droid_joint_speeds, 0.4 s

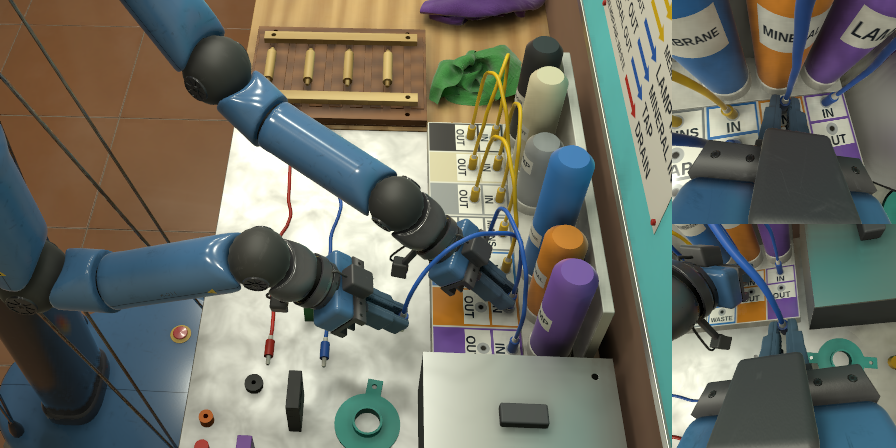R joints 3 -6 118 6 -62 -7, 555 -216 130, 76 6 -65, 8 -100 0, 11. L joints -32 37 45 -22 -35 28, 715 -130 64, 73 -21 -64, -28 -96 0, 12. Torso joints 743. Base. Camera 528 -812 1111, -5 61 -79, 100 6 -2

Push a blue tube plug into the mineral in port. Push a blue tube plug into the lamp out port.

[0.00, 0.01, -0.01, 0.00, 0.00, 0.00, 1.00, 0.01, 0.05, -0.16, -0.02, 0.08, 0.03, 1.00, 0.000, 0.000, 0.000, 0.000]
